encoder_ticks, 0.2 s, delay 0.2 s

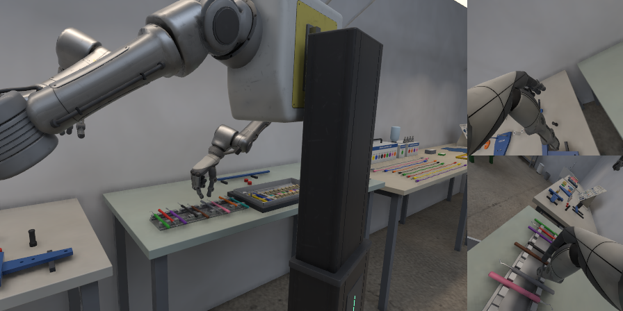R joints 51 49 -102 125 18 -38 39, 388 -55 924, -1 -4 -100, 26 97 -4, 5, tips 16 36 135, 17 66 135, 7 47 80, -11 44 71. L joints 13 57 -11 143 41 -95 51, 501 337 1174, 0 0 -100, -100 0 0, 104, tips 9 10 133, 25 -112 135, 6 -113 135, -11 -113 131. Torso joints 919. Base. Camera -341 658 1261, 63 -75 -18, -77 -64 2
2630,2608,884,3471,2253,1619,2494,5,16,36,135,17,66,135,7,47,80,-11,44,71,2194,2700,1923,3678,2513,968,2625,104,9,10,133,25,-112,135,6,-113,135,-11,-113,131,919,0,0,2048

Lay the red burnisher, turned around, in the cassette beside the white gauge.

2708,2429,906,3364,2367,1550,2508,5,16,36,135,16,66,135,7,47,79,-11,44,71,2193,2701,1924,3679,2514,969,2625,104,9,10,133,25,-112,135,6,-113,135,-11,-113,131,920,0,0,2048
